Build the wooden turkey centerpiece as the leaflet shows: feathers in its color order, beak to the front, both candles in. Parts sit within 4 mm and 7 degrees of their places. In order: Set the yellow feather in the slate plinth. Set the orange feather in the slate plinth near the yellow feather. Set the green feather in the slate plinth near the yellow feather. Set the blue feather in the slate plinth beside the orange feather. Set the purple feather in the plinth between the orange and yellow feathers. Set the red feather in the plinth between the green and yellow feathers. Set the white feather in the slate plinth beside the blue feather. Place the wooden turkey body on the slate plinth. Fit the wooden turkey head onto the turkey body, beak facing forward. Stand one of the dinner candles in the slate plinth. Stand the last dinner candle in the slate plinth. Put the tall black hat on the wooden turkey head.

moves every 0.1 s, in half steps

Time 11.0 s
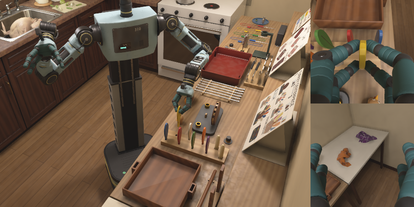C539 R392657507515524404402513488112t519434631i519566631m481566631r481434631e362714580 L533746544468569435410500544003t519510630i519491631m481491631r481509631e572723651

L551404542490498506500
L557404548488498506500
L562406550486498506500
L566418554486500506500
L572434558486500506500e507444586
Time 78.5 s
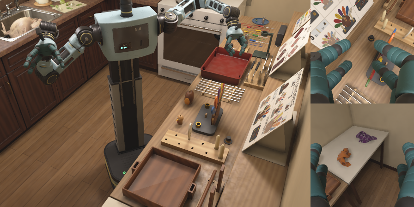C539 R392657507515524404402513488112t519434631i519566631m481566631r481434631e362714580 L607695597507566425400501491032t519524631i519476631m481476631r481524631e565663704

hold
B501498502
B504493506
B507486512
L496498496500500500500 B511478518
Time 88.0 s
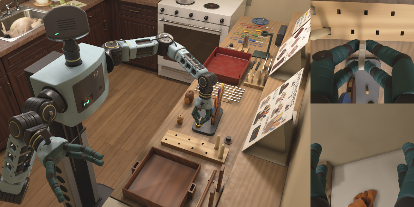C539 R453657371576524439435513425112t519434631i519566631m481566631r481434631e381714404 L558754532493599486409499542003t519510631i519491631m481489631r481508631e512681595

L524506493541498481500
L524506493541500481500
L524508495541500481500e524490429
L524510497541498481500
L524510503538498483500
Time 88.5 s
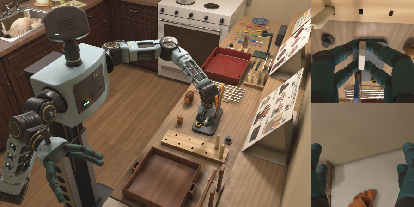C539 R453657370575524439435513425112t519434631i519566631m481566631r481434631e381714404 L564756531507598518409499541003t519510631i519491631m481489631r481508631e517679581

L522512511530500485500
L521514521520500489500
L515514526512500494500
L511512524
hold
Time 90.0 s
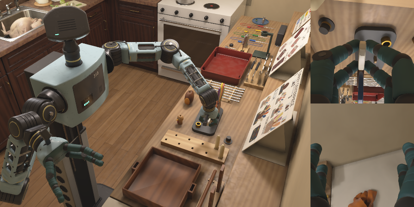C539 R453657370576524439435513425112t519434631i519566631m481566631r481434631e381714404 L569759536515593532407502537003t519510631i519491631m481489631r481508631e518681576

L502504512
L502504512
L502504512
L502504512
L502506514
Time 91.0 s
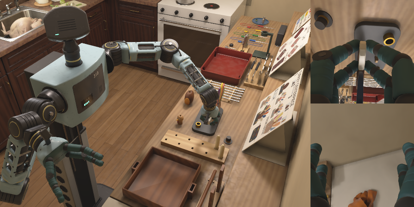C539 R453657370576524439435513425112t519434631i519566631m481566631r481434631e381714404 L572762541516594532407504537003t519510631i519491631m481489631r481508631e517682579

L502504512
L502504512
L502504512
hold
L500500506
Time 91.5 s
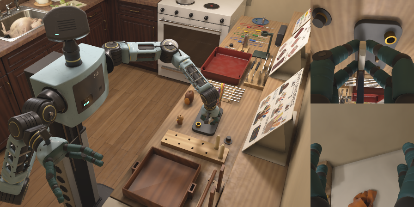C539 R453657370576524439435513425112t519434631i519566631m481566631r481434631e381714404 L572763543516594532407504537003t519510631i519491631m481489631r481508631e517682580

hold
hold
hold
Lt500495498i500508497m500508497r500492497
Lt499500500i500499500m500499500r500500501
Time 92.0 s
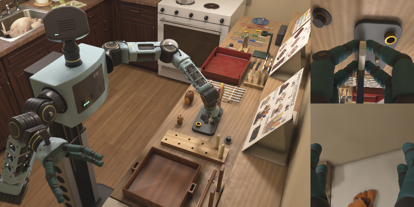C539 R452657370576524439435513425112t519434631i519566631m481566631r481434631e381714404 L573763543516594531407504537003t519510631i519491631m481489631r481508631e517682580

Lt500502500i500498500m500498500r500502500
Lt500504500i500496500m500496500r500504500
Lt500511500i500489500m500490500r500512499
L498500502t500514500i500486500m500486500r500516499
Lt500510500i500489500m500491500r500512500
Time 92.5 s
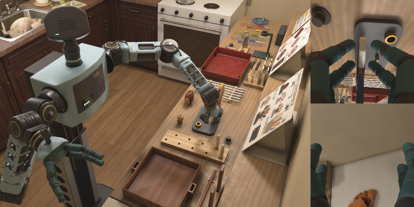C539 R453657371576524439435513425112t519434631i519566631m481566631r481434631e381714404 L573763544516594532407504537027t518522631i519480631m481478631r481520631e517682580

Lt500504500
Lr500502500
hold
L498494500
L496488498
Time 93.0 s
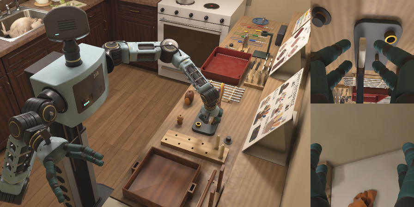C539 R453657370576524439435513425112t519434631i519566631m481566631r481434631e381714404 L573763543516593532407504537032t518524631i519476631m481476631r481524631e517682580

L494476492
L492462488
L490450484e500476500
L489446482e502472498
L490452484
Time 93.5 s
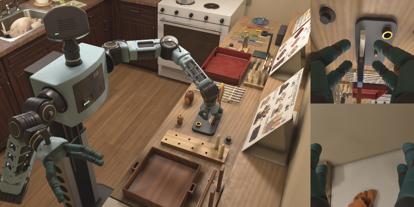C539 R453657370576524439435513425112t519434631i519566631m481566631r481434631e381714404 L571753540517594531407504537032t518524631i519476631m481476631r481524631e517678581

L492464488
L494476494
hold
hold
hold
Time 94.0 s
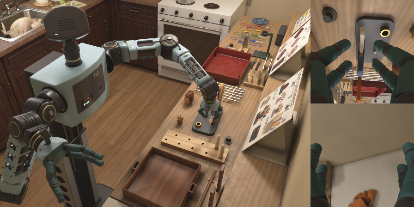C539 R453657370576524439435513425112t519434631i519566631m481566631r481434631e381714404 L570749539516593532407504537032t518524631i519476631m481476631r481524631e517676580

hold
hold
Le500512502
Re500500498 Le498534506
L498500502e496554508
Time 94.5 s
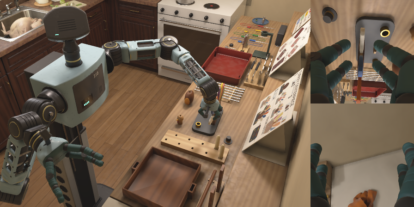C539 R453657370576524439435513425112t519434631i519566631m481566631r481434631e381714404 L570749539516594532407504537032t518524631i519476631m481476631r481524631e517678581

Le492566508
Le492566502
L498500504500500500500e490566498
Le488566494
Le486566490
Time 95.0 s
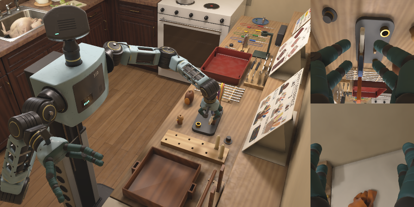C539 R453657370576524439435513425112t519434631i519566631m481566631r481434631e381714404 L570749539516594531407503537032t518524631i519476631m481476631r481524631e515693582

L498502502e484566484
Le481566481
Le479566475
Le477564469
Le481550471
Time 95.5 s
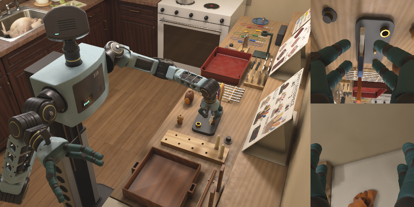C539 R453657370576524439435513425112t519434631i519566631m481566631r481434631e381714404 L570749539516594531407504537032t518524631i519476631m481476631r481524631e511707578

L496500502
hold
L498500502
hold
hold
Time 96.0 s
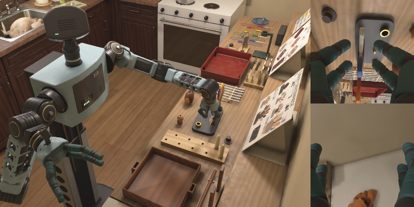C539 R453657370576524439435513425112t519434631i519566631m481566631r481434631e381714404 L570750539516594531407504537032t518524631i519476631m481476631r481524631e509711576

L502490508496496498500t500506500i500494500m500494500r500506500
L508478514492492498500t500518500i500482500m500482500r500518500
L517460526486486494500t500529500i500471500m500471500r500529500
L523444537482482493500t500534500i500466500m500466500r500534500
L529430547476476491500
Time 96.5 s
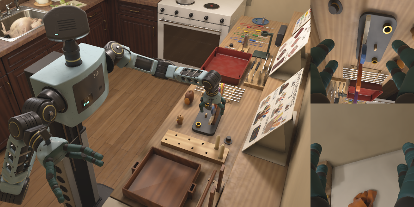C539 R453657370576524439435513425112t519434631i519566631m481566631r481434631e381714404 L574742543517596524404510528093t518556632i519447632m481447632r481553632e510709579

L534422555472472489500i500485499
L528426561470472489500
L516436570470472489500
L498456582470470489500e472486579
L483474593470470487500m500499500e455488599
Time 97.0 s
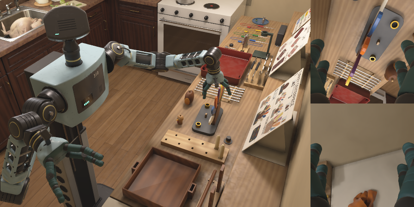C539 R453657370576524439435513425112t519434631i519566631m481566631r481434631e381714404 L578729556521598507402521505110t518564631i519437632m481438631r481563631e508705591

L469488601472470489500e437490608
L461494603470470489500e423494604
L459498603470470489500e415498595
L459498601470470489500e410514575
L459502599472472489500e413540545
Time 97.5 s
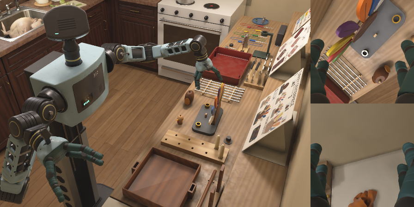C539 R453657371576524439435513425112t519434631i519566631m481566631r481434631e381714404 L571727578531594489407528476110t518564631i519437631m481437631r481563631e490705614

L455510597472472491500
L453526593472470491500
L451544588472468491500
L446560578472468491500
L444572572472468491500
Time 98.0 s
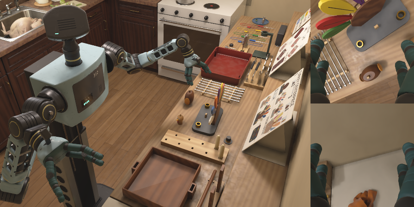C539 R453657371576524439435513425112t519434631i519566631m481566631r481434631e381714404 L560734599545586475420526446110t518564631i519437631m481437631r481563631e470721614

L444578566472470491500
L444582562472470491500
L444582560472470491500
L442582560472470491500
L444580562470470489500
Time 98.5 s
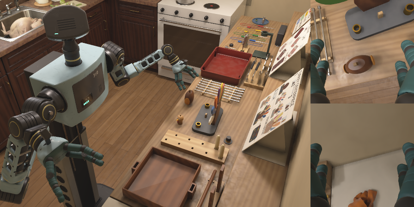C539 R453657371576524439435513425112t519434631i519566631m481566631r481434631e381714404 L549752614558575467436516425110t518564631i519437631m481437631r481563631e452734604

L444580560470470489500
L448580558472470489500
L452576553474472491500
L463568543478476493500
L477556533482480495500
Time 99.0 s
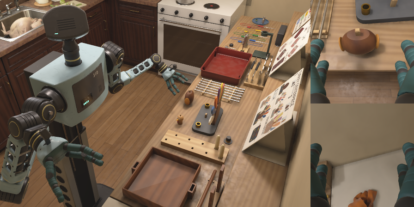C539 R453657371576524439435513425112t519434631i519566631m481566631r481434631e381714404 L539768626571562466455503411110t518564631i519437631m481437631r481563631e443739594

L493540518490488496500
L500526506494494498500
L504512502
L502506500500498500500
hold
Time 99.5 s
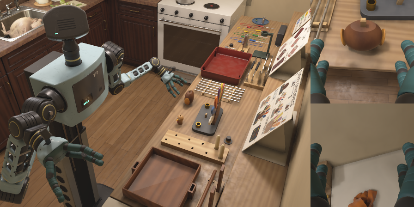C539 R453657371576524439435513425112t519434631i519566631m481566631r481434631e381714404 L539773627573560467459500409110t518564631i519437631m481437631r481563631e444740592

L498500500
hold
hold
L504502498
L510508496
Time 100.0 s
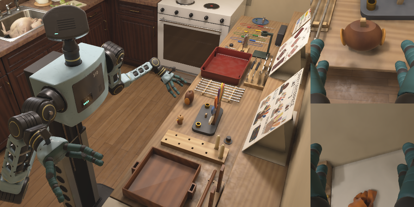C539 R453657371576524439435513425112t519434631i519566631m481566631r481434631e381714404 L539773627573560467459500409110t518564631i519437631m481437631r481563631e444740592

L522516489
L532524485
L537530481
L541534481
L541534481
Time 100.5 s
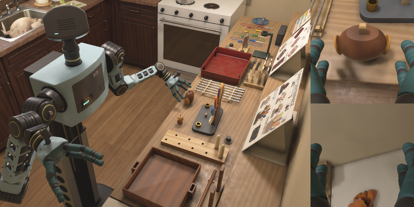C539 R453657371576524439435513425112t519434631i519566631m481566631r481434631e381714404 L547779623573560467459500409110t518564631i519437631m481437631r481563631e449741591

L538530483
L528524485
L518516489
L510506496
hold
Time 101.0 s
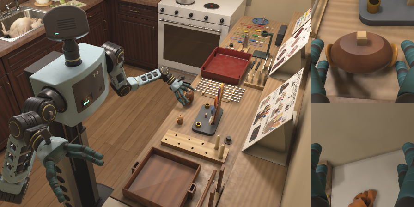C539 R453657371576524439435513425112t519434631i519566631m481566631r481434631e381714404 L553784620573560467459500409110t518564631i519437631m481437631r481563631e454741590

hold
L498500500
hold
hold
hold
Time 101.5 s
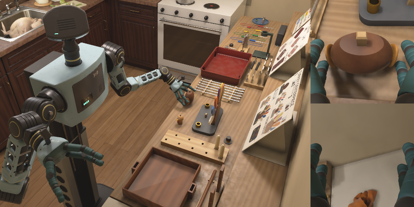C539 R453657371576524439435513425112t519434631i519566631m481566631r481434631e381714404 L553784620573560467459500409110t518564631i519437631m481437631r481563631e454741590

Lt500495500i500504500m500505500r500496500
hold
hold
Lt500496500i500504500m500504500r500496500
Lt500496500i500504500m500504500r500496500
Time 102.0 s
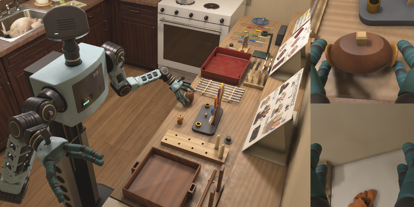C539 R453657371576524439435513425112t519434631i519566631m481566631r481434631e381714404 L553784620573560467459500409101t518558631i519442632m481442631r481558632e454741590

Lt500496500m500504500
Lt500496500i500503500m500504500r500497500
Lt500496500i500503500m500504500r500497500
Lt500496500i500503500m500499500r500497500
Lt500501500i500499500m500499500r500497500
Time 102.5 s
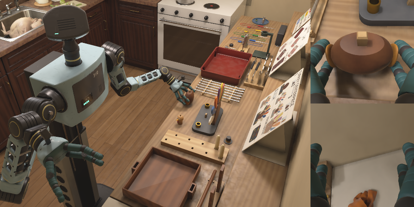C539 R453657371576524439435513425112t519434631i519566631m481566631r481434631e381714404 L553784620573560467459500409091t518553631i519446631m481445631r481554632e454741590

Lt500498500i500503500m500504500
Lt500491501i500514502m500515502r500488502
Lt500484501i500524501m500525501r500478501
Lt500483500i500526500m500527500r500474500
Li500525500
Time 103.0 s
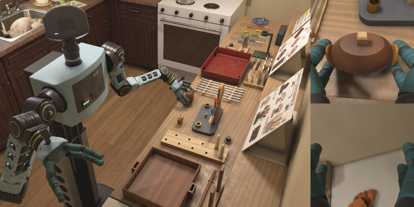C539 R453657371576524439435513425112t519434631i519566631m481566631r481434631e381714404 L553784620573560467459500409087t518551631i519448632m481448631r481552632e454741590

hold
Lt500484501
hold
hold
L498490500
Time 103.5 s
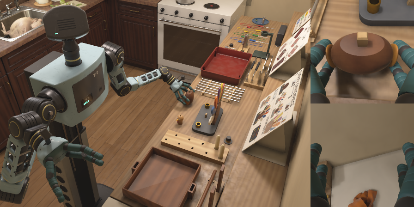C539 R453657371576524439435513425112t519434631i519566631m481566631r481434631e381714404 L553784620573560467459500409087t519551631i519448632m481448631r481552632e454741590

L500480500
L500462498
L504450492
L511444472
L524446449
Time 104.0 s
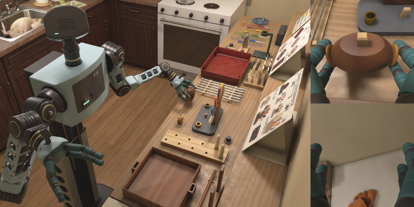C539 R453657371576524439435513425112t519434631i519566631m481566631r481434631e381714404 L554776618573560467459500409087t519551631i519448632m481448631r481552632e453741590

L538456423
L549464402
L555470388
L557474384
L553480388
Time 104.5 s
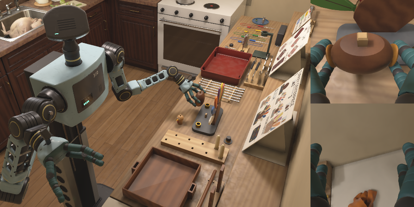C539 R453657370575524439435513425112t519434631i519566631m481566631r481434631e381714404 L566768594573561467459500409087t519551631i519448632m481448631r481552632e456743583

L547486399
L536500421500500500500
L526512445
L513520470
L504520488
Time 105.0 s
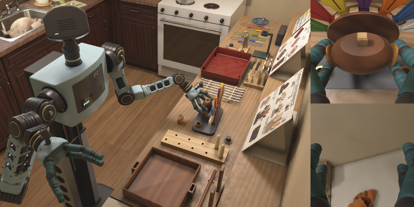C539 R453657370576524439435513425112t519434631i519566631m481566631r481434631e381714404 L573769579573561468459500409087t519551631i519448632m481448631r481552632e460744575

L498512498
hold
hold
hold
L500502500
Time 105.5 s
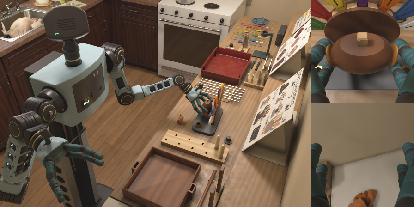C539 R453657370576524439435513425112t519434631i519566631m481566631r481434631e381714404 L573770579573561468459500409087t519551631i519448632m481448631r481552632e460744575

L500504500500502500500
L500508500
L498510502
L498510502
L498510502
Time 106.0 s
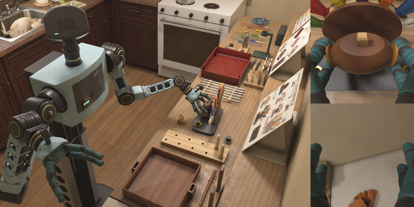C539 R453657370576524439435513425112t519434631i519566631m481566631r481434631e381714404 L573773579572561467458500409087t519551631i519448632m481448631r481552632e460744575

L498510500
L498512500
L500512500
L498510502
L498510502
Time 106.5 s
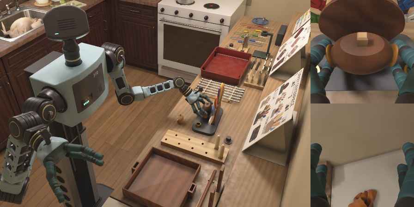C539 R453657370576524439435513425112t519434631i519566631m481566631r481434631e381714404 L573775579572561467458500409087t519551631i519448632m481448631r481552632e460744575

L498512502
L498510500
L498510500
L498510502
L500510502
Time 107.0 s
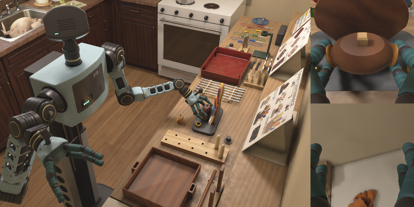C539 R453657370576524439435513425112t519434631i519566631m481566631r481434631e381714404 L573778579572561467458500409087t519551631i519448632m481448631r481552632e460744575

L500508502
hold
hold
hold
hold
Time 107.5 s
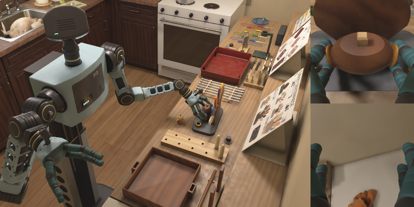C539 R453657370576524439435513425112t519434631i519566631m481566631r481434631e381714404 L573779579572561467458500409087t519551631i519448632m481448631r481552632e460744575

Lt500492501i500512501m500513501r500487501
Lt499500500i500501500m500499500r500499500
Lt500502500i500498500m500498500r500502500
Lt500504500i500496500m500496500r500504500
L498502502t500512500i500490500m500490500r500511500
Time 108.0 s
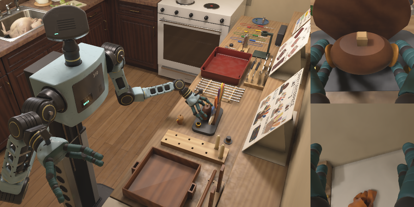C539 R453657370576524439435513425112t519434631i519566631m481566631r481434631e381714404 L573779579572561467458500409094t518555631i519444631m481444631r481555632e460744575

Lt500512500i500489500m500490500r500511500
Lt500507500i500493500m500494500r500506500
Lt500501500i500498500
L496496502i500501500
L490490504t500499500
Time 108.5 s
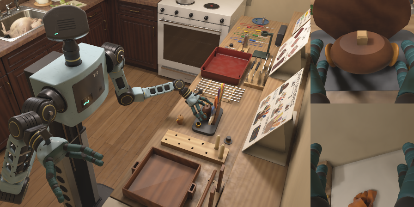C539 R453657370576524439435513425112t519434631i519566631m481566631r481434631e381714404 L573779579572561467458500409111t518563631i519437631m481437631r481563632e460744575

L480482509
L468472515
L457464521
L449456526
L447454526
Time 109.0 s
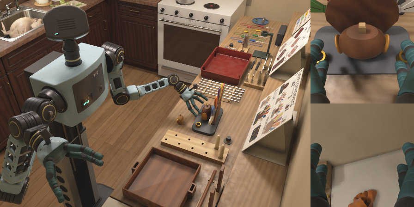C539 R453657370576524439435513425112t519434631i519566631m481566631r481434631e381714404 L565772583573561467459500409110t518563631i519437631m481437631r481563632e454745576

L449458524
L459466519
L470474515
L482484511
L490492506
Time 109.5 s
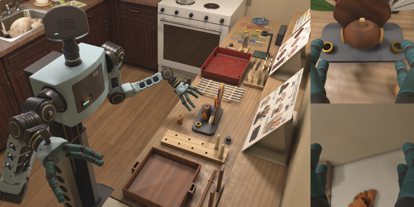C539 R453657370576524439435513425112t519434631i519566631m481566631r481434631e381714404 L557765586572561467458500409110t518563631i519437631m481437631r481563632e447745578

hold
hold
hold
Le495496518
Le480484559
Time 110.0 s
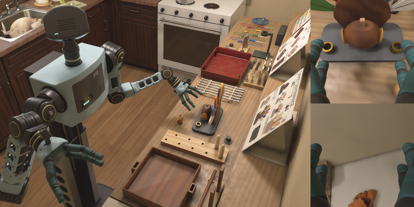C539 R453657370576524439435513425112t519434631i519566631m481566631r481434631e381714404 L557765587572561467458500409110t518563631i519437631m481437631r481563632e446744579

Le469468595
L498500504e469454613
Le477442617
Le485432614
Le495432598
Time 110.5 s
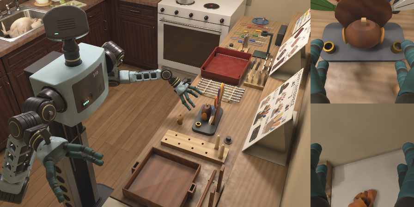C539 R453657371576524439435513425112t519434631i519566631m481566631r481434631e381714404 L557765587572561467459500409110t518563631i519437631m481437631r481563632e441734602

hold
hold
L498498500
hold
hold
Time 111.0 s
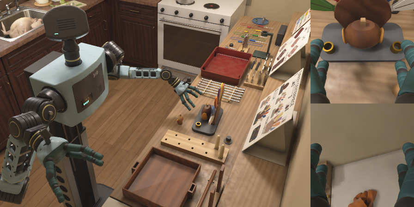C539 R453657370576524439435513425112t519434631i519566631m481566631r481434631e381714404 L557765587572561467458500409110t518563631i519437631m481437631r481563632e441729609

L500498498t500499500m500501500r500500499
L504490494500496500500t500488500i500511500m500511500r500490499
L510478484500492502500t500488500m500511500r500489500e510504498
L519458469500486502500t500488500i500511500m500511500r500489500
L527438455500480504500t500489500i500510500m500510500r500489500
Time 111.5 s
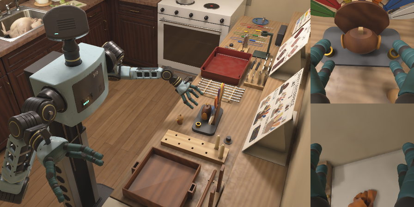C539 R453657371576524439435513425112t519434631i519566631m481566631r481434631e381714404 L559760583573562471464499407087t518550631i519448632m481448632r481552631e443730609

L532422443500474504500t500488500i500510500m500510500r500489500
L530416435500470506500t500488500i500510500m500510500r500489500
L512424434500466506500t500489500i500510500m500510500r500489500
L486440434500466504500t500494500i500510500m500510500r500489500
L450468441500466504500t500495500i500510500m500511500r500490500
